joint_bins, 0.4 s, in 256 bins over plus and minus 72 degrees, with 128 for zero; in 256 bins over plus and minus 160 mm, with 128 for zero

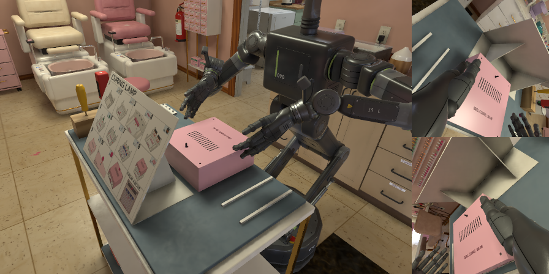R joints 25 40 -22 139 40 -62 121, 431 -70 177, 24 96 -17, 86 -29 -41, 18, tips 55 104 74, 27 143 98, 5 131 121, -18 145 98, -40 123 85. L joints 83 74 -80 133 64 -34 139, 446 131 193, 20 -96 -21, -77 -28 57, 19, tips 55 -104 74, 27 -143 97, 4 -132 120, -18 -145 98, -40 -123 85. Torso joints 241. Base. Camera 975 626 577, -52 -67 -53, -80 60 2

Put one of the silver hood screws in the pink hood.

140 153 128 122 154 121 94 75 128 128 128 128 128 128 128 141 117 128 128 128 128 128 128 146 113 131 102 172 96 61 78 128 128 128 128 128 128 128 115 117 128 129 129 128 128 128 128 128 128 128
